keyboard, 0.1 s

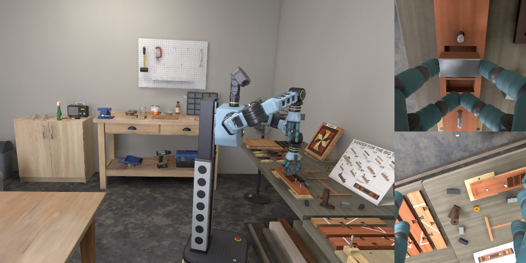R 504 309 1389, 0 100 0, 23 0 97, 112, tips 19 -66 131, 19 66 131, -19 66 131, -19 -66 131. L 605 583 1605, 0 100 1, 100 0 6, 34, tips 18 24 130, 19 -26 132, -19 -6 126, -19 6 125. Base. Camera 660, 1 21 98, 100 -4 0

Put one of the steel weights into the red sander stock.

L> f3 x14
